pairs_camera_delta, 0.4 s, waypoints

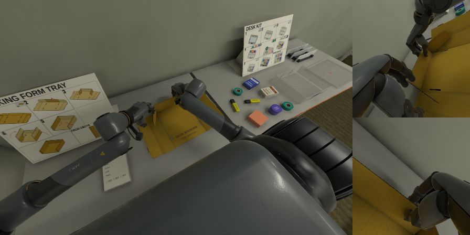R 2 -114 746, -7 42 90, -51 -80 33, 0, tips 16 39 123, 24 53 124, 6 54 124, -13 55 120. L -134 2 602, 10 33 94, -36 89 -27, 52, tips 17 -12 123, 27 -81 125, 6 -81 125, -16 -82 121. Base. Head -28 58. Camera 617, 0 -53 -85

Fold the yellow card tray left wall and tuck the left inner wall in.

R: position x=+3 y=-6 z=-19 rotation rx=+4.2 ry=-2.0 rz=+1.2 thumb thumb_x=+7 thumb_y=+36 thumb_z=-20 index index_x=-2 index_y=-20 index_z=-10 middle middle_x=+0 middle_y=-9 middle_z=-5 ring ring_x=+0 ring_y=-5 ring_z=-2 | L: position x=-49 y=+31 z=+12 rotation rx=+17.5 ry=+13.0 rz=+5.9 grip=-1 thumb thumb_x=+0 thumb_y=+0 thumb_z=+0 middle middle_x=+0 middle_y=+1 middle_z=-1 ring ring_x=+0 ring_y=+0 ring_z=+0 | base forward=+0 left=+0 turn_left=+0.0
